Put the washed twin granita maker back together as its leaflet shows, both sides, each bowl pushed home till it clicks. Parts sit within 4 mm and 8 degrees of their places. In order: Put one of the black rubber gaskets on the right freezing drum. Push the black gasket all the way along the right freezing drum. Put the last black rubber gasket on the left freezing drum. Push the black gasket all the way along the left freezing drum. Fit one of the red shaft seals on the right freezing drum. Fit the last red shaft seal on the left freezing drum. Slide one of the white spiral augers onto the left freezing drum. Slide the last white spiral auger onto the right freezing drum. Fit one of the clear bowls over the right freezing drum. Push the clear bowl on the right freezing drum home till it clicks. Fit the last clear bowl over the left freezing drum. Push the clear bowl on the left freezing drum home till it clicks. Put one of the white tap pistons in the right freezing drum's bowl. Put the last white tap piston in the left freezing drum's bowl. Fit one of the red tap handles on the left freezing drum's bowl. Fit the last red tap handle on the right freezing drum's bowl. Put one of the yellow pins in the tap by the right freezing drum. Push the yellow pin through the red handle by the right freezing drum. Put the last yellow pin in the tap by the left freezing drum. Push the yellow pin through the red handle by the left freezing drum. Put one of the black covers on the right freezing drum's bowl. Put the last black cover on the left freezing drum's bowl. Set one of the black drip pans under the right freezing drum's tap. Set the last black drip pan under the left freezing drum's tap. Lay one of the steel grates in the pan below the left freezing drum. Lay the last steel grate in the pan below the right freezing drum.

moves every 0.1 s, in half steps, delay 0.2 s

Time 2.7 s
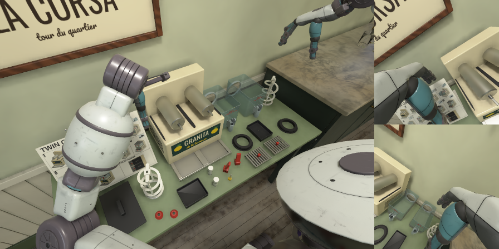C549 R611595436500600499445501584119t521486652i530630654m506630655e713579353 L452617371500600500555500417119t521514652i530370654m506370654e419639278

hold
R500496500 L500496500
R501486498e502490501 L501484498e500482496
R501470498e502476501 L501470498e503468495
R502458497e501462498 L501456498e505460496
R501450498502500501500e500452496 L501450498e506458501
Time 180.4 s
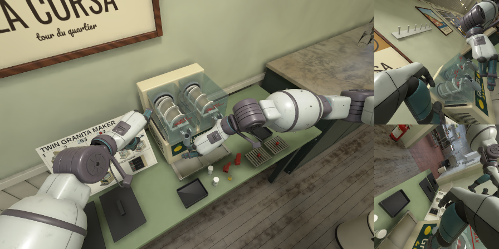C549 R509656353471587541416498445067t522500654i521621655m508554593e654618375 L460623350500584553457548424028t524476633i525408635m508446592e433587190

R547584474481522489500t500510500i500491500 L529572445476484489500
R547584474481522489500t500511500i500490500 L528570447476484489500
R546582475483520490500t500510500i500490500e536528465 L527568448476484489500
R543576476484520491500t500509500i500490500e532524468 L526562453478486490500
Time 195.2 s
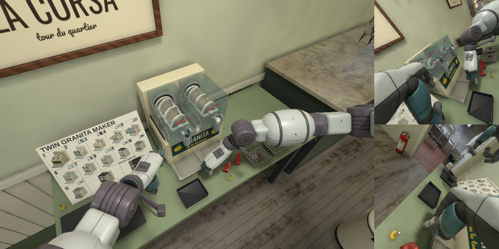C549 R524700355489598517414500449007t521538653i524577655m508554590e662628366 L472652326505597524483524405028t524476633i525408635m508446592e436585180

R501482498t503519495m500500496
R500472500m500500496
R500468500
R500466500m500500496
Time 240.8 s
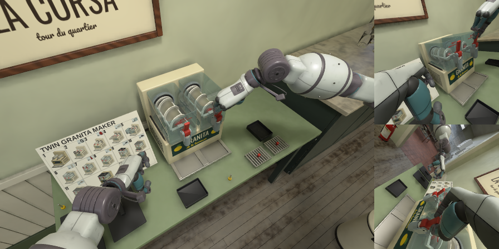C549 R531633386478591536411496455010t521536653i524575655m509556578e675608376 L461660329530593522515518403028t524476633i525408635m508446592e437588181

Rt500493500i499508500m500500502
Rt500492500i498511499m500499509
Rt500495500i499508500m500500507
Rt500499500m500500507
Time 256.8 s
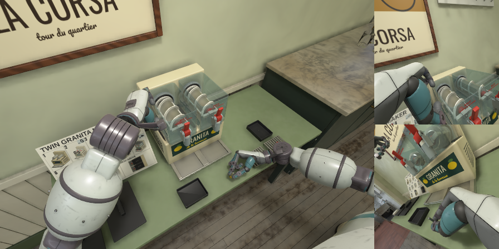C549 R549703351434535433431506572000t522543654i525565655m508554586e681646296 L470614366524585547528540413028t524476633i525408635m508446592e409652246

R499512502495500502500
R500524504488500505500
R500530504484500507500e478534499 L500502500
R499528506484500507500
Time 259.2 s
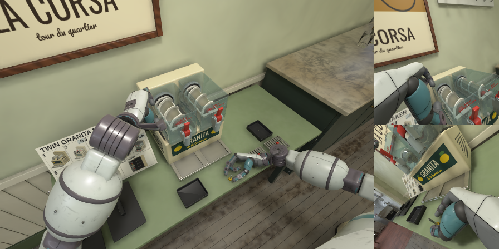C549 R549710352434528430430512571014t521534653i523581655m508554593e677651297 L470614366524585547528540413028t524476633i525408635m508446592e409652246

hold
hold
R499506497500500509500
R500506496504500509500
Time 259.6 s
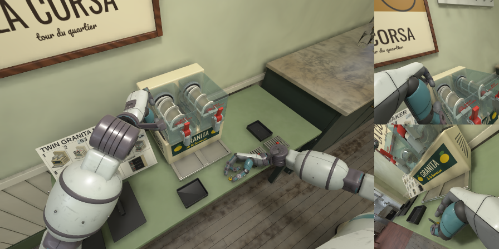C549 R549710352434528430430512571012t521536653i523581655m508554593e677651297 L470614366524585547528540413028t524476633i525408635m508446592e409652246

R500504491508500507500
R501504489509500505500
R499502493507500504500
R500500496505500503500
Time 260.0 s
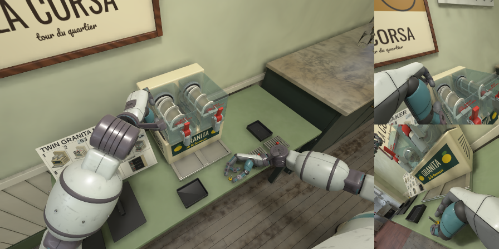C549 R549711351434532432430508571011t521536653i523581655m508554593e677651296 L470614366524585547528540413028t524476633i525408635m508446592e409652246

hold
hold
R500500500500500500500
Rt500502500i500498500
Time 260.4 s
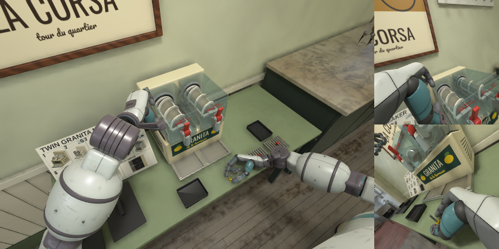C549 R549711350434533433430505571011t521536653i523581655m508554593e678652295 L470614366524585547528540413028t524476633i525408635m508446592e409652246

Rt500505500i501495500 L500500500
Rt500505500
Rt500505500i501495500
Rt500505500i500495500
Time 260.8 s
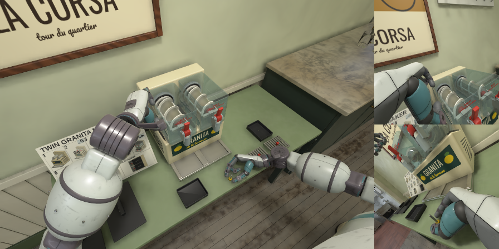C549 R549711350434533433430505571007t521539653i524578655m508554593e678652295 L470614366524585547528540413028t524476633i525408635m508446592e409652246

Rt500505500i500495500
Rt500505500i501495500
Rt500505500i501495500
Rt500503499i500497499
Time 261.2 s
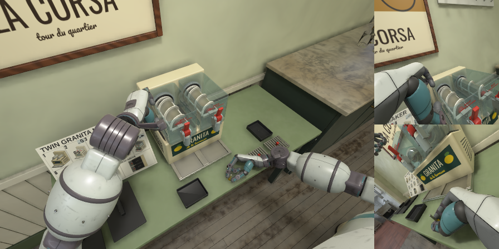C549 R549711350434533433430505571000t522544654i524572655m508554593e678652295 L470614366524585547528540413028t524476633i525408635m508446592e409652246

Rt500503498i500497498m500500497
Rt500505498i501495498m500500496
Rm500500496
Rt500505499m500500496
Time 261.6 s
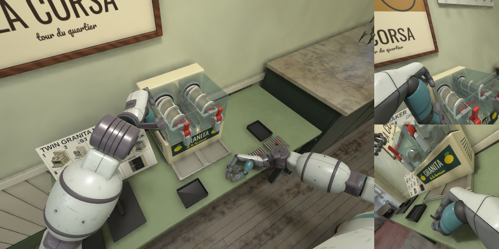C549 R549711350434533433430505571000t522546653i524570655m508554591e678652295 L470614366524585547528540413028t524476633i525408635m508446592e409652246

hold
R500500500
R500494500
R498486499
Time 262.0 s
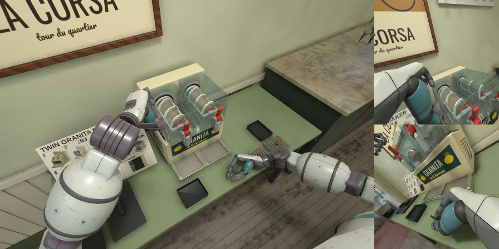C549 R549711350434533433430505571000t522546653i525570655m509554586e678652295 L470614366524585547528540413028t524476633i525408635m508446592e409652246

R500482500
R500480500
R500474500
R500472500e512476507
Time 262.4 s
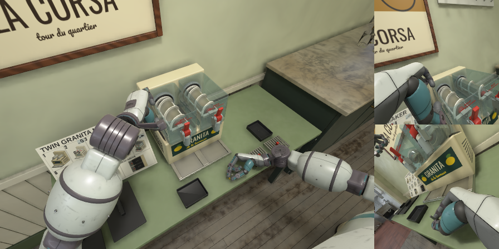C549 R549708350434533433430505571000t522547653i525570655m509554586e679650295 L470614366524585547528540413028t524476633i525408635m508446592e409652246

R502482501
hold
hold
hold
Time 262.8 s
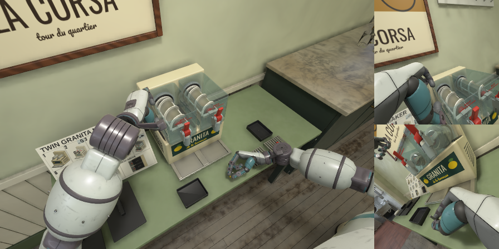C549 R549703350434534433430505571000t522547653i525570655m509554586e681646296 L470614366524585547528540413028t524476633i525408635m508446592e409652246

hold
R500488504507504499500
R501478510514510499500
R502466513522514498500
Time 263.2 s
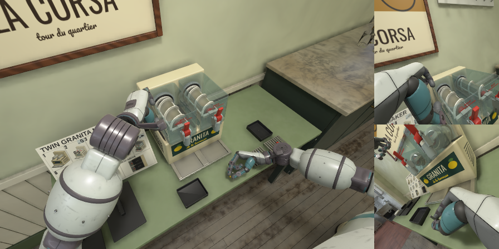C549 R549703350434534433430505571000t522547653i525570655m509554586e681646296 L470614366524585547528540413028t524476633i525408635m508446592e409652246

R503460515528516500500
R504456518531518499500
R503456520531520499500
R501454519531520499500t502504499m500500499e526476471
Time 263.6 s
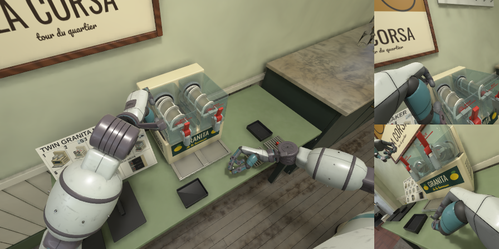C549 R550697353429543445437495577000t522547653i525570655m509554586e685642293 L470614366524585547528540413028t524476633i525408635m508446592e409652246

R502456517533520498500e520480472
R501454519533520498500
R501456519532520500500
R501458519531520499500t501505499i500496499
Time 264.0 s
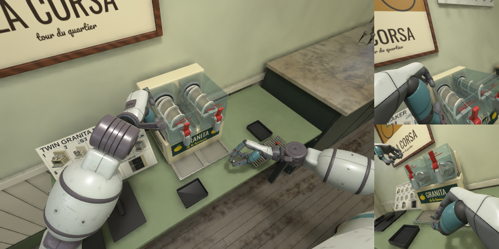C549 R550687359423556471450474583000t522547653i525570655m509554585e690636287 L470614366524585547528540413028t524476633i525408635m508446592e409652246

R502458517531520499500i500495499m500500499
R499456518532520500500t501506499i500494499m500501498
R499458518532520500500t501506498m500501497
R499458518531520499500i501494498
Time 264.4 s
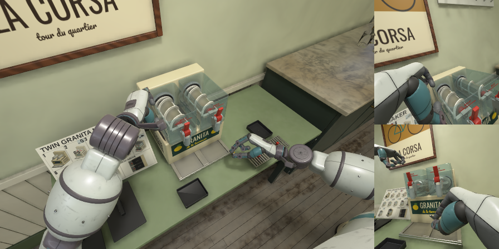C549 R550678364421561496462456581000t522547653i524569655m509554585e693634282 L470614366524585547528540413028t524476633i525408635m508446592e409652245

R501458519531520499500m500500498
R501458519532520500500e500508491
R499458518533520498500e496518491
R499460518533520498500e492522493
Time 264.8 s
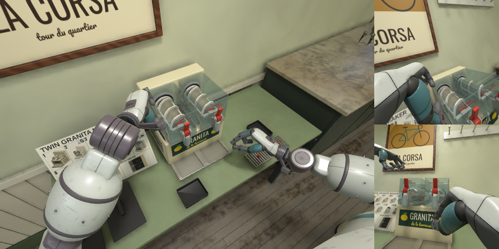C549 R551669370423560522473438573000t522547653i525569655m509555582e694632281 L470614366524585547528540413028t524476633i525408635m508446592e409652245

R499460518532520500500e490526494
R499460518531520499500e487532495
R498460520531520497500t501504499i501496499e482540495
R498462520533520498500m500500501e478546494
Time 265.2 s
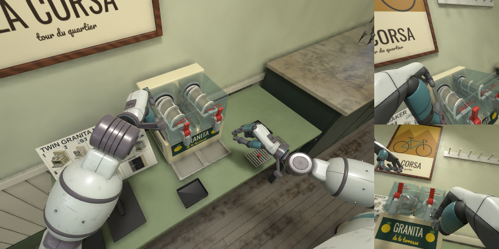C549 R551661374428554544481424562000t522547653i525569655m509555581e693635280 L470614366524585547528540413028t524476633i525408635m508446592e409652246

R498462520532520500500i500497499m500500502e475550495
R498462520532520500500m500500503e471554495
R495464525531520499500e466558499
R484476537528518500500
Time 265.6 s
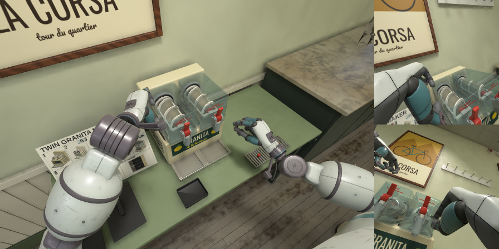C549 R551652379437542565487411545000t522547653i525569655m509555582e689644279 L470614366524585547528540413028t524476633i525408635m508446592e409652246

R472490551522514498500
R465502549513506498500
R469508540504502500500
R482508520
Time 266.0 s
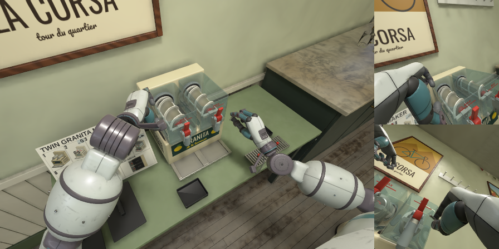C549 R548646388447528580491404527000t522547653i524569655m509555584e680657282 L470614366524585547528540413028t524476633i525408635m508446592e409652246

Ri501496499
R501500498
hold
Ri500496499
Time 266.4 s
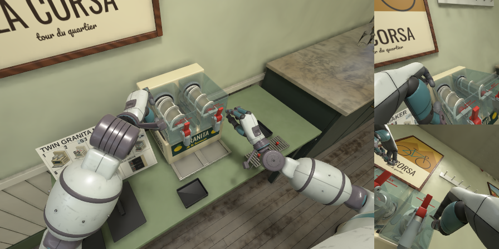C549 R544647393448526581491404525000t522547653i524569655m509555584e674662286 L470614366524585547528540413028t524476633i525408635m508446592e409652246

R497502501500508500500m500499501
R496500500501516498500
R494498499501526498500
R493500501500532500500
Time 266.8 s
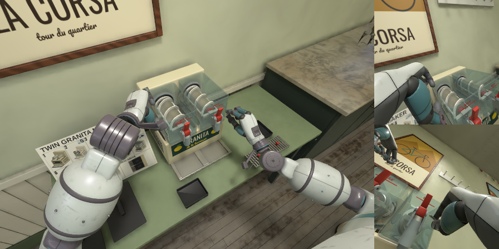C549 R544647393451526583492404526000t522547653i524569655m509554585e673663286 L470614366524585547528540413028t524476633i525408635m508446592e409652246

R492502502500534500500
R490502501499532497500
R491500500499524497500
R492500498500516500500
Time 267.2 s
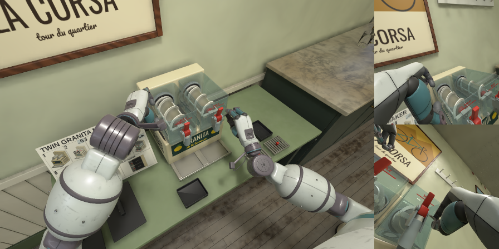C549 R543647394471526592497404527000t522547653i524569655m509554585e663674284 L470614366524585547528540413028t524476633i525408635m508446592e409652246

R493500496
R493500496
R494500494
R494500494
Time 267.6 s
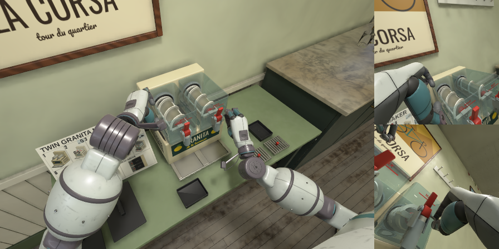C549 R542647394480527594499404527000t522547653i524569655m509554585e654681284 L470614366524585547528540413028t524476633i525408635m508446592e409652246

R493500496
R493500496
R495500497
hold
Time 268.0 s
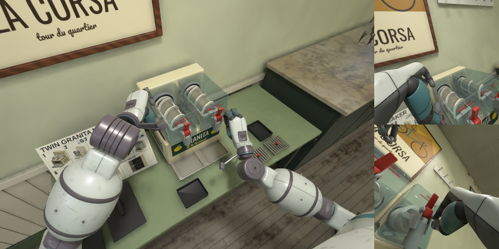C549 R540647393480527594499404527000t522547653i524569655m509554585e653682283 L470614366524585547528540413028t524476633i525408635m508446592e409652246

hold
hold
R500500500500494500500
R502500501501486503500
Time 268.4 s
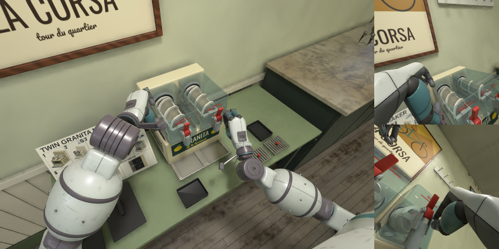C549 R540647392480527594499404527000t522547653i524569655m509554585e652682283 L470614366524585547528540413028t524476633i525408635m508446592e409652246

R504500500499478506500
R504502500500472509500
R503500502500468509500
R503500502500466509500
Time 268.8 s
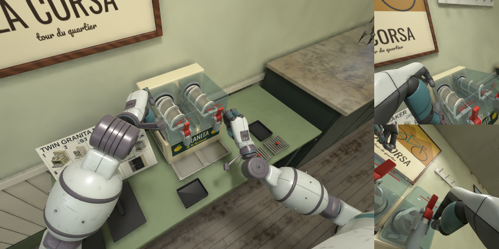C549 R540647392468526591499404527000t522547653i524569655m509554585e658678284 L470614366524585547528540413028t524476633i525408635m508446592e409652246

R503500502501468507500
R502502501501472507500
R500502500499478506500
R502502501498484503500t500503499i501497499
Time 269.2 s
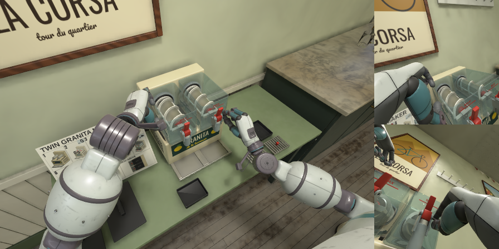C549 R539647392447523581499404527000t522547653i524569655m509554585e668669285 L470614366524585547528540413028t524476633i525408635m508446592e409652246

Rt500501500i500499500
Rt500499500i500501500
hold
Rt500499500
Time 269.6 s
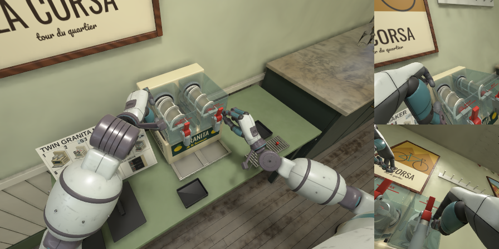C549 R539647392439523576498404528000t523547653i525570655m509554585e671665286 L470614366524585547528540413028t524476633i525408635m508446592e409652246

Rt500499500i500501500
Rt500497500i499503500
Rt500493500i499507500m500500502
Rt500490500i499509500m500499504
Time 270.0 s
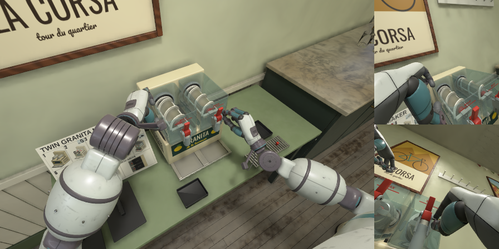C549 R539647392439523576498404528000t522545653i524571655m509554585e671665286 L470614366524585547528540413028t524476633i525408635m508446592e409652246

Rt499492500i499508500m500499504
Rt499495500m500500503
Rm500500503
Rm500501503
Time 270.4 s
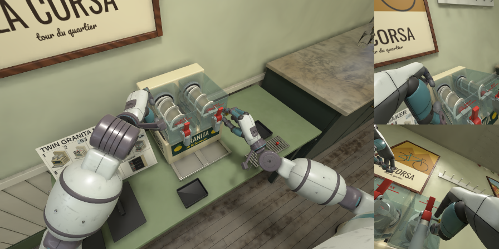C549 R539647392439523576498404528011t522536653i523580655m509553589e671665286 L470614366524585547528540413028t524476633i525408635m508446592e409652246

hold
R502500501
R510498506
R522498510502500501500t500502500i500496500
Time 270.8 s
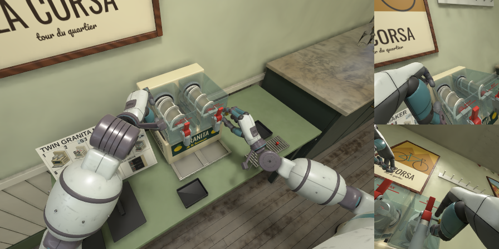C549 R539647392439523576498404528013t521534653i523582655m509554593e671665286 L470614366524585547528540413028t524476633i525408635m508446592e409652246

R527500513t500506500i501493500
R527502513i501493500
R519502511t500505500i501493500
R512504507t500505500i501493500
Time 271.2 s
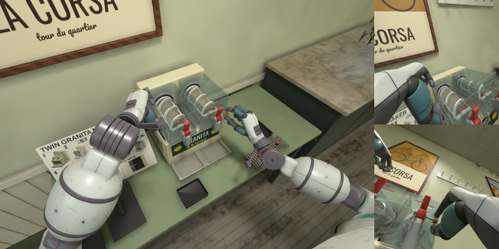C549 R544647394439522576499404527007t521538653i524577656m509554593e674662286 L470614366524585547528540413028t524476633i525408635m508446592e409652246

R509506505t500504500i501493500
R509504505t500505500i501493500
R505502503t500505500
Rt499505500
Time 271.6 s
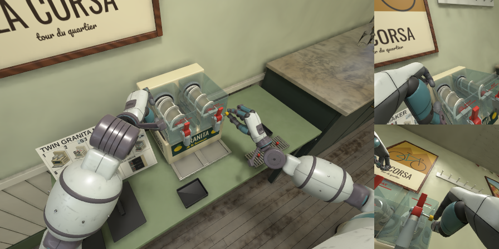C549 R546648396439522576499404527000t522544653i525569656m509554593e675660286 L470614366524585547528540413028t524476633i525408635m508446592e409652246

Rt500505500
Rt500503499i500498499
Rt500503499m500500498
Rt500502499i500499500
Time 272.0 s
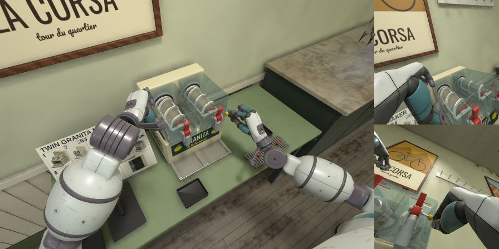C549 R547648396439522576499404527000t521548654i525565655m509554593e676660286 L470614366524585547528540413028t524476633i525408635m508446592e409652246

Rm500500499
Rm500500501
Rt500504499i500498500
Rt500505499m500500499
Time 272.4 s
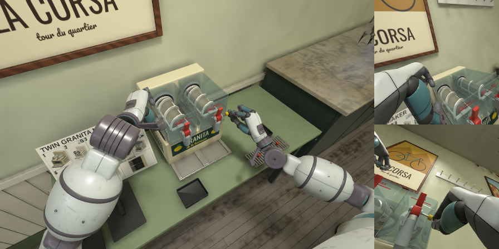C549 R547648396439522576499404527000t521547654i525564655m509554591e676660286 L470614366524585547528540413028t524476633i525408635m508446592e409652246

Rt501505499i501496499m500500497
Rm500500496
Ri501496499m500500496
R497502496t500503499i500497499
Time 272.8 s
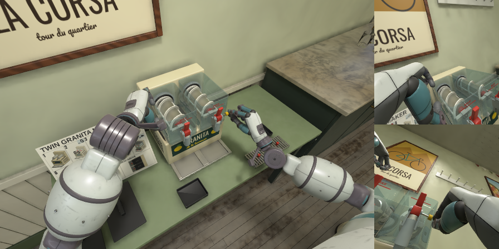C549 R547648396439522576499404527000t521549653i525565655m509554590e676660286 L470614366524585547528540413028t524476633i525408635m508446592e409652246

R492504493t500502499i500498499m500500499
R491502492m500500502
R488498493t500501499i500501500m500500503
R488498493m500500503
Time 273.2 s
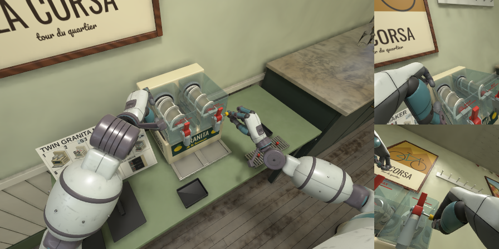C549 R546649395439522576499404527000t521547654i525564655m509554587e675661285 L470614366524585547528540413028t524476633i525408635m508446592e409652246

R488498493t500503499m500500502
R490498494t500504499i500501500e498500503
R490498494
R491500495m500500499
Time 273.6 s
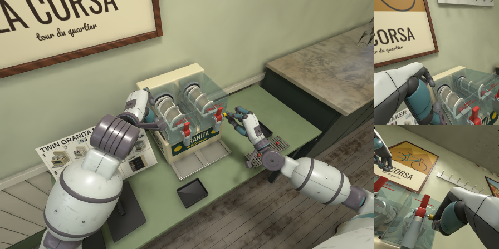C549 R543648394439522576499404527000t521546653i526562654m509554590e674663285 L470614366524585547528540413028t524476633i525408635m508446592e409652246

R493500496
R493500496
R493500496
Ri500502501
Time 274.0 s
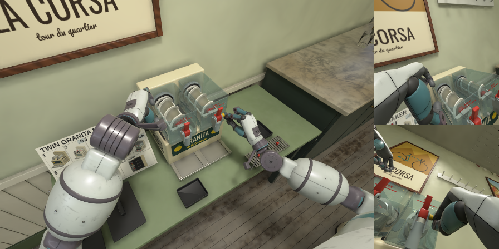C549 R542648393439522576499404527000t521546654i526562654m509554589e673663286 L470614366524585547528540413028t524476633i525408635m508446592e409652245

hold
hold
hold
Rm500500499
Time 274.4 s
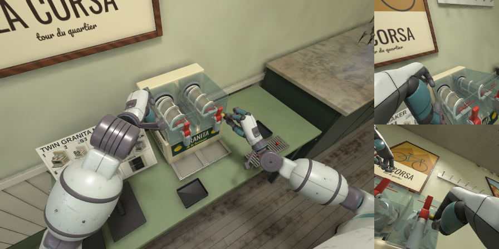C549 R541648392439522576499404527000t521547653i526563655m509554589e672664285 L470614366524585547528540413028t524476633i525408635m508446592e409652246

Rm500500498
Rm500500498
hold
Rm500500499
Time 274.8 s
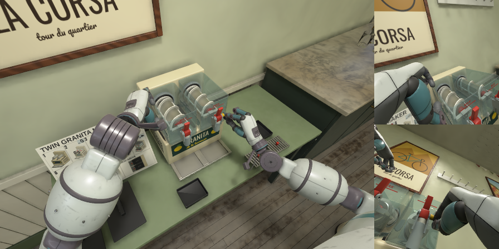C549 R541648392439522576499404527000t521547653i526564655m509554588e672664285 L470614366524585547528540413028t524476633i525408635m508446592e409652245

hold
hold
hold
hold
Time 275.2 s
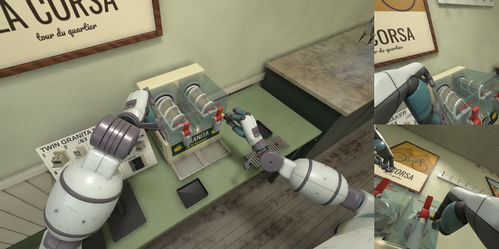C549 R541648392439522576499404527000t521547653i526564655m509554587e672664285 L470614366524585547528540413028t524476633i525408635m508446592e409652245

hold
hold
hold
Ri500500499
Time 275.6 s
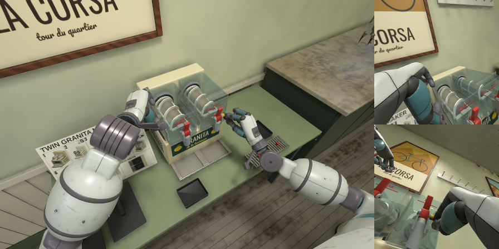C549 R541648392439522576499404527000t521547653i526564655m509554587e672664286 L470614366524585547528540413028t524476633i525408635m508446592e409652245

hold
Ri500501500
Rt500503499m500500501
Rm500500502
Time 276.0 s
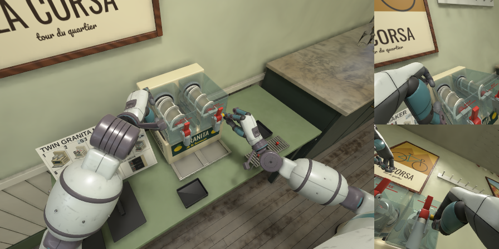C549 R541648392439522576499404527000t521546653i526563654m509554587e672664286 L470614366524585547528540413028t524476633i525408635m508446592e409652245

hold
hold
hold
hold
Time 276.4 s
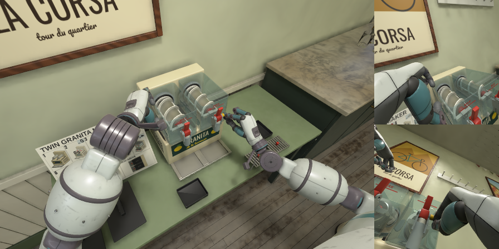C549 R541648392439522576499404527000t521546653i526563654m509554589e672664286 L470614366524585547528540413028t524476633i525408635m508446592e409652245

Rt500503499
hold
hold
hold
